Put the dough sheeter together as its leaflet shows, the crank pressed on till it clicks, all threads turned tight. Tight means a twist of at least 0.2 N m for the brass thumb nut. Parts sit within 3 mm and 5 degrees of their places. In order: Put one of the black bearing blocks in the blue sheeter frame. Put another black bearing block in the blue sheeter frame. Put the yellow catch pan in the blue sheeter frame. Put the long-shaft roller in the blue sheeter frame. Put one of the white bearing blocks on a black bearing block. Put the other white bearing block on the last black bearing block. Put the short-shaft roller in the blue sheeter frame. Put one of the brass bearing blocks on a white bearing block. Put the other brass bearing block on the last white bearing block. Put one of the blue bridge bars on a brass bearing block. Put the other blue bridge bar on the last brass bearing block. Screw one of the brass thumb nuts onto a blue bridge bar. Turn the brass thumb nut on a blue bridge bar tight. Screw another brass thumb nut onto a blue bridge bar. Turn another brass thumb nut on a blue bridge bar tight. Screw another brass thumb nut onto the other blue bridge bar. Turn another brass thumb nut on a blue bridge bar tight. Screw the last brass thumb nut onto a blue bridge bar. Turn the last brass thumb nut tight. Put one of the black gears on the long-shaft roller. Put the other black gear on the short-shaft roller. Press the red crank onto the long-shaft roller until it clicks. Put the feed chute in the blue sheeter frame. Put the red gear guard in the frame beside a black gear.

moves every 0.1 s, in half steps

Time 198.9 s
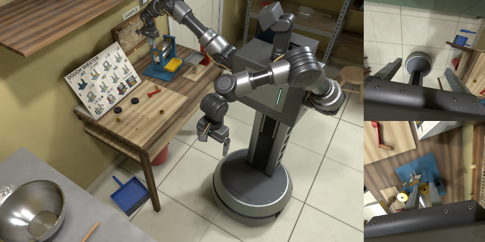C547 R439751648500600500427500568024e479656598 L518721419500600500425500566110e586637431

R502500499500612500500
R502500499500610500500
R502500499500610500490
R502500499500610500500
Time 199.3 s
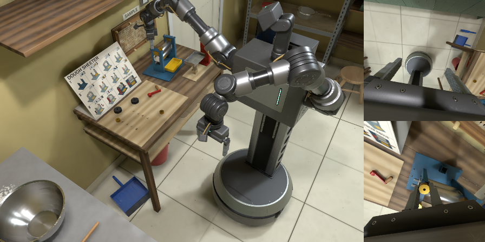C547 R439751648500600500499500600024e484654601 L518721419500600500425500566110e586637431

R502500499500610500500
R502500499500612500500
R502500499500610500500
R502500499500608500500
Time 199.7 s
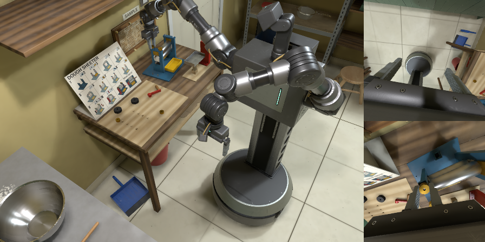C547 R439751648500600500571500571024e488654605 L518721420500600500425500566110e586637431

R502500499500610500500
R502500499500612500500e512506516
R502500499500610500500
R502500499500610500500
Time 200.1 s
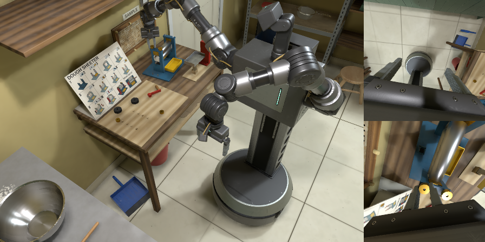C547 R439751648500600499600500498024e491655609 L518721420500600500425500566110e586637431

R502500499500610500500
R502500499500610500500
R502500499500610500500
R502500499500604500500
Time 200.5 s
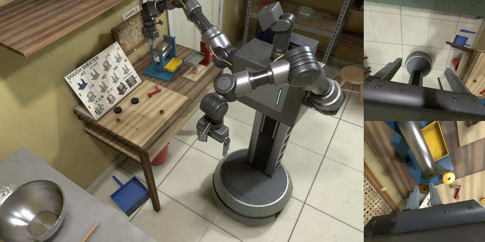C547 R439751648500600500568500426024e493658614 L518721420500600500425500566110e586637431

R502500499500582500500
R502500499500558500500
R502500499500546500500
R502500499500542500500
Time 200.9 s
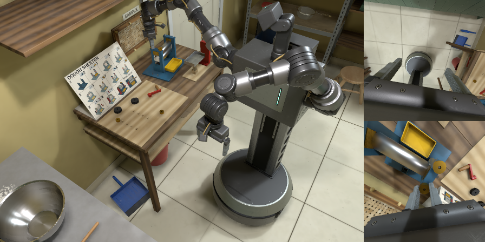C547 R439751648500600500525500403024e494661617 L518721420500600500425500566110e586637431

R502500499500542500500
R502502499500542500500
R502502499500542500500
R502502499500542500500
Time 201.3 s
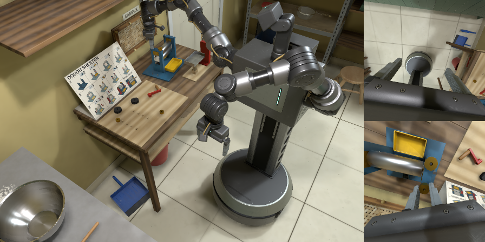C547 R439751648500600500494500400024e495663619 L518721420500600500425500566110e586637431

R502502499500542500500
R502502499500540500500
R502498499500498500500
hold
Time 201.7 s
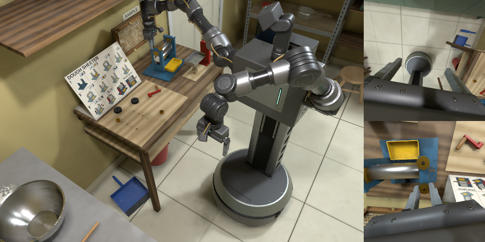C547 R439751648500600500475500403024e495665620 L518721420500600500425500566110e586637431

hold
hold
hold
R502498499500512500500
